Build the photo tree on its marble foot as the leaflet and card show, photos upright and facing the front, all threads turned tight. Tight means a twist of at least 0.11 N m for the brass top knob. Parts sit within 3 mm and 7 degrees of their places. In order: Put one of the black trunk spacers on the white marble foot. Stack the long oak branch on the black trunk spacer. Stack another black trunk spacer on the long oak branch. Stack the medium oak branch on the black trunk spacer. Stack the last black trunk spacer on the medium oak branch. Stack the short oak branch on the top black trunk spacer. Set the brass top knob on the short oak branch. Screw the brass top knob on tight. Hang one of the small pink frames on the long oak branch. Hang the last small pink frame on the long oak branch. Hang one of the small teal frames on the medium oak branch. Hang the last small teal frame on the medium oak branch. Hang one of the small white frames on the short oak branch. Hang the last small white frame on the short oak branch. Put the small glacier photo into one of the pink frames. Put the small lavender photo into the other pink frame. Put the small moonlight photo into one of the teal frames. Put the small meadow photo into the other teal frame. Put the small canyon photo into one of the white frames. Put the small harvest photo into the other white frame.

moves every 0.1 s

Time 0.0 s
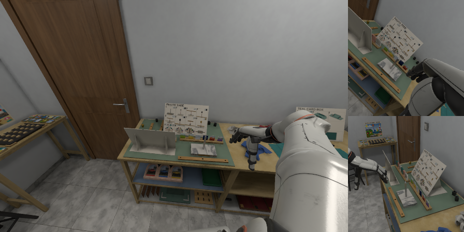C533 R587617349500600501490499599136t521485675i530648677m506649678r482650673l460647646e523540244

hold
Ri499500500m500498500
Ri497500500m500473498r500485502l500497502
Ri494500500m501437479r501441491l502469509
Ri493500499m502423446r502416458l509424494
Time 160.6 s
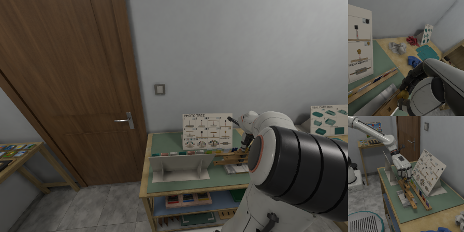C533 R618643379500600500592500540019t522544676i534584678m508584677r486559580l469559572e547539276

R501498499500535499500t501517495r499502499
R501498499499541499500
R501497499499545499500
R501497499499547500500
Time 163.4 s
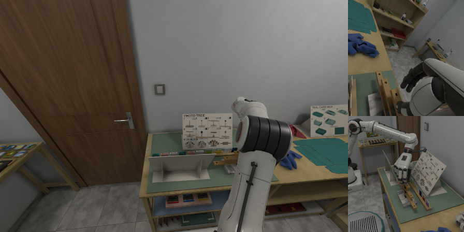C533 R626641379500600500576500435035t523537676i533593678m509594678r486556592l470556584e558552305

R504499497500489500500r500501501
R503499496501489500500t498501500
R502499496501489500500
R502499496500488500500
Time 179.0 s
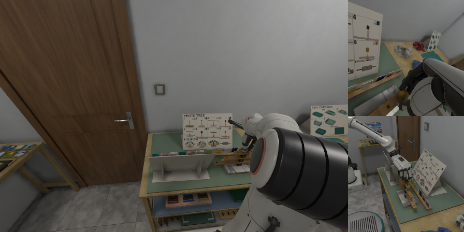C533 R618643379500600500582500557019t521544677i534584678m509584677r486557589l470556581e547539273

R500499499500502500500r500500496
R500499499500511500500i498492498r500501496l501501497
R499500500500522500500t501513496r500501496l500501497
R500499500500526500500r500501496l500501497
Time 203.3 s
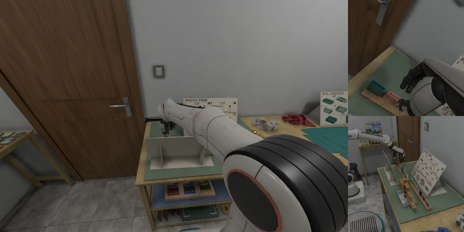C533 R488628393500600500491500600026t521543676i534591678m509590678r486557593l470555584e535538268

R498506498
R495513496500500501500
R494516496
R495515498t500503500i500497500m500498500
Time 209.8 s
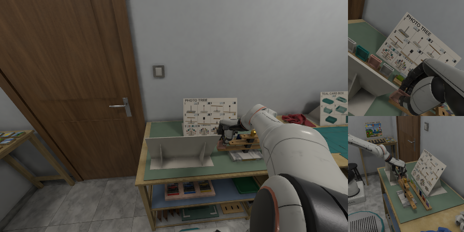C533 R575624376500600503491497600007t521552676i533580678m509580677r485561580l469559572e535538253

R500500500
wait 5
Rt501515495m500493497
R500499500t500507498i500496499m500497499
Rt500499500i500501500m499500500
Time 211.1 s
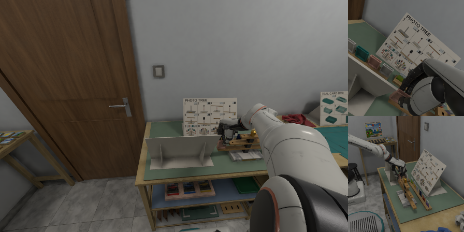C533 R575622376500600503491497600012t521549676i533582678m508583678r485561580l469559572e535538253

R500488500t500493500i500508500m500507500r500498506l500499502
R500487499i500507500r500498505l501497508
R500490500m500505500r501496506l500498505
Rr501499507l500499503
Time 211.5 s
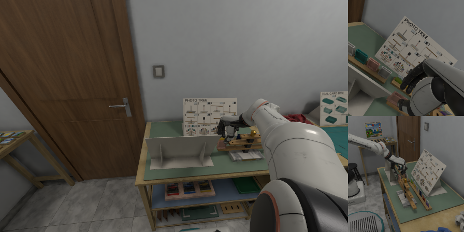C533 R575618376500600503491497600026t521543676i533590678m509590678r486557586l469556578e535538252

Rr500499506l501498504
Rr500501505
R499499500r500500503l501499504
R493496504r500500502l501500502
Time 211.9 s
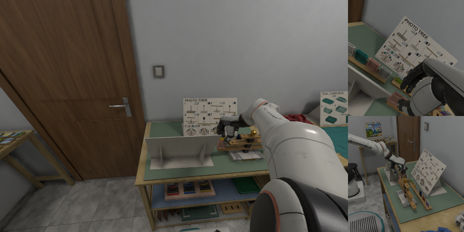C533 R574618376500600503491497600026t521543676i533590678m509590678r486557593l470555583e535538252

R484493509l501501502
R472495516l500501502
R463498522499500500500
R458501524
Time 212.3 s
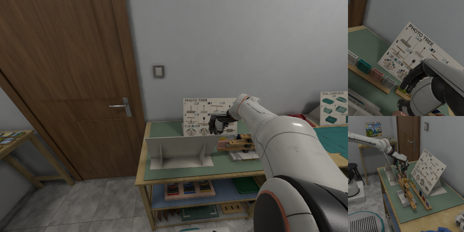C533 R561616384500600502491498600026t521543676i533590678m509590678r486557593l470555585e537538253

R458503524499500500500
R459507524
R460511523500499500500
R466515518
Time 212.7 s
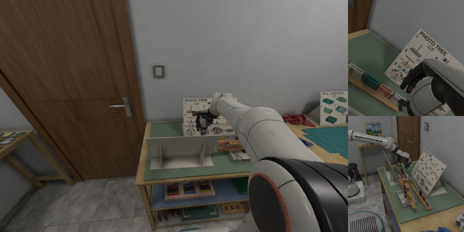C533 R545619393501600500490500600026t521543676i533590678m509590678r486557593l469555585e539538260

R474519513
R485519507501500501500
R492517502
R497509499
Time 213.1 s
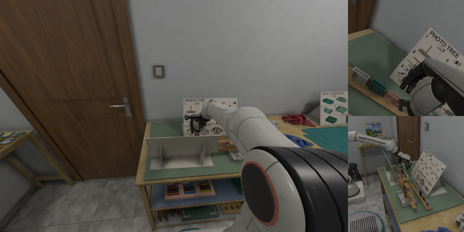C533 R537627397501600499490501600026t521543676i533590678m509590678r486557593l469555585e539538265

hold
R501499499
hold
hold
hold
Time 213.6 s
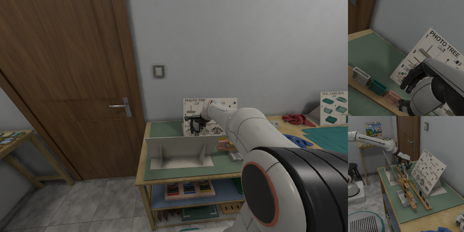C533 R537628397500600500490500600026t521543676i533590678m509590678r486557593l469555585e539538265

R498506499
R496513499
R495516499
R495514499t500502500i500497500m500497500
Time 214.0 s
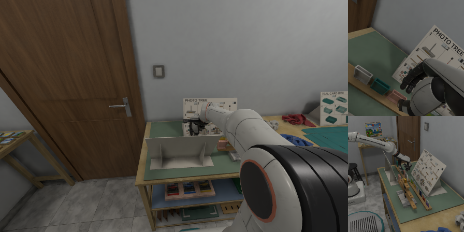C533 R535633397500600500490500600026t521543676i533590678m509590678r486557593l469555585e539538266

R496511499t500504500i500495500m500495500
R497508499i500494500
R499504499t500504500i500494500m500495500
Rt500503500i500494500m500495500
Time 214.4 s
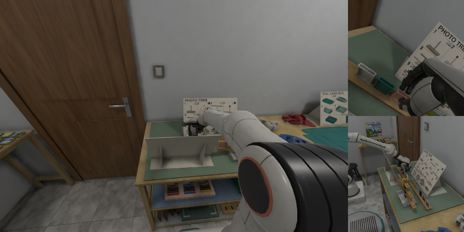C533 R534637397500600500490500600016t521547676i533584678m509585678r486557593l469555585e539538267

Rt500503500i500494500m500495500
Rt500504501i500494500m500495500
Rt500501500i500498499m500495500
Rt500499500m500498500
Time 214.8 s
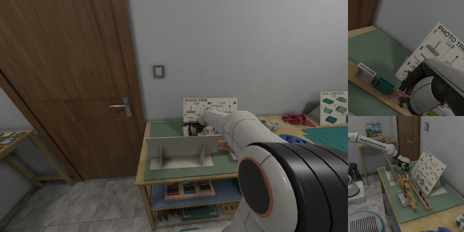C533 R534637397500600500490500600009t521548677i534578679m509579679r486557593l469555585e539538267

Rt501508497i499495498m500498498r500500499l501500499
Rt502516495i499492498m500496497r500500496l501500496
R500497500t502520494i498490497m500493496
R500487500r500500496l501501496
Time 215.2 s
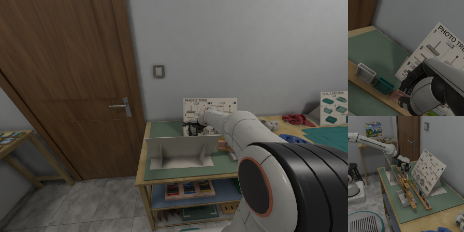C533 R534637397500600500490500600007t521550676i534577678m509579678r486557590l470556581e539538267

R500476500r500500496l501501496
R501465501r500500496
R501458503r500501496l500501497
R501452505r500501496l500501497
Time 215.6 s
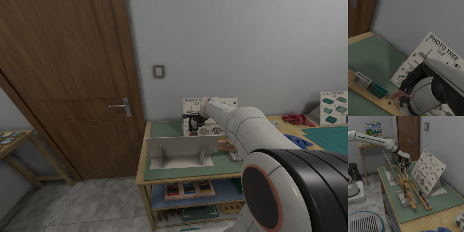C533 R534623398500600501490499600007t521550676i534577678m509579678r486557585l470557577e539538264

R502448506
R504447506r499501496l500501497
R508451505
R519462503500500500500
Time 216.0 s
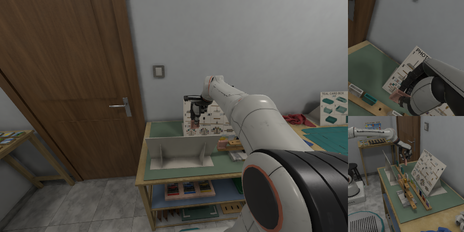C533 R535601400500600501490499600007t521550676i534577678m509579678r486558581l469558574e539538264

R532473500r500502499l500501499
R543486498
R550494496500501500500
R553499494r499502499
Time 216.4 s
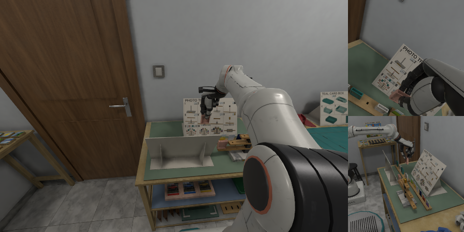C533 R553593400500600501490499600007t521550676i534577678m509579678r486560580l469559573e540538266

R554499494
R554500494
R553501494500500499500
R554500494
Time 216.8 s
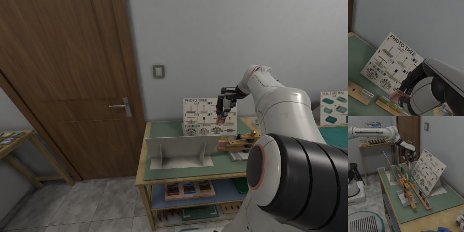C533 R576593398500600501490499600007t521550676i534577678m509579678r485561580l469559573e544538270

R554500494
R553500494
R553500494501501499500
R553500494
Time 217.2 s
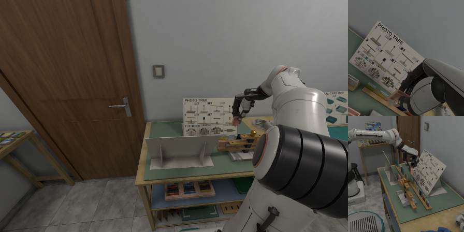C533 R600593396500600502491498600007t521550676i534577678m509579678r485561580l469559573e551540277

R553499494
R553500494
R553500494
R552500494
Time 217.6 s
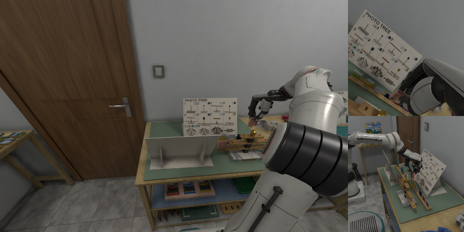C533 R624593394501600502491498600007t521550676i534577678m509579678r485561580l469559573e562544284

R553500494
R552500494
R552502494
R546508493501501499500
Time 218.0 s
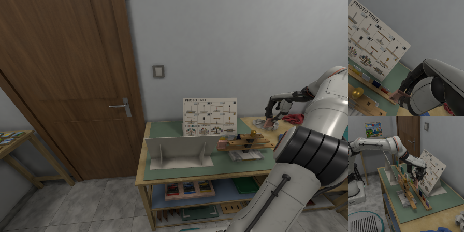C533 R647594391501600502491498600007t521550676i534577678m509579678r485561580l469559573e579554292

R537516492
R524526490
R511535490
R502535491
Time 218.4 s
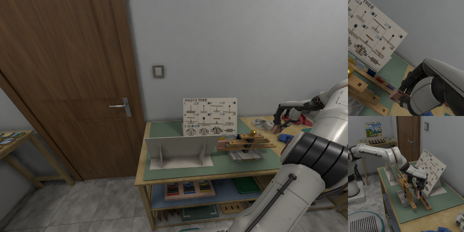C533 R659605388501600503492497600007t521550676i534577678m509579678r485561580l469559573e585558293

R498532493
R498527496
R498519497
R498510498500500499500
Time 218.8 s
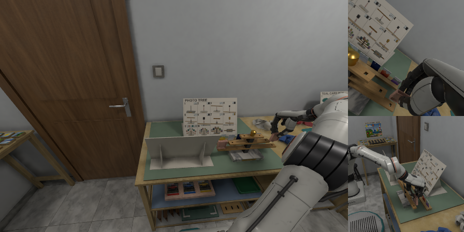C533 R659618386501600503492497600007t521550676i534577678m509579678r485561580l469559573e583556291

R499502499
hold
R499499499
hold
R499500497500501501500
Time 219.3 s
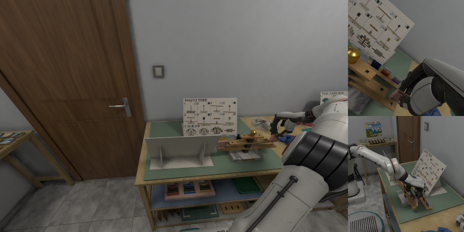C533 R659619386502600503492497600007t521550676i534577678m509579678r485561580l469559573e582556290

R499501495499503502500
R499501495499504502500
R499501496499503501500
R499502497
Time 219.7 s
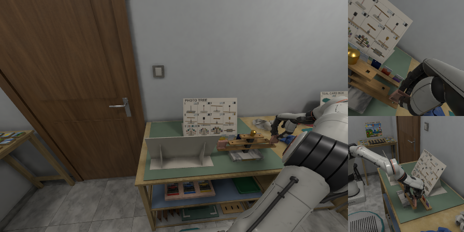C533 R659620384499600501497498600007t521550676i534577678m509579678r485561580l469559573e582555290

R499503498
R499503498
R499504499
R499505499
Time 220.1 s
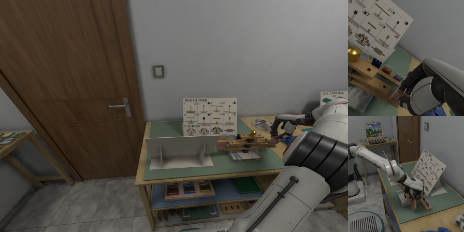C533 R659622384499600501497499600007t521550676i534577678m509579678r485561580l469559573e582555290

R499505499
R499504499
R499503499
Rt503518494i499492497m499492496
R499499499
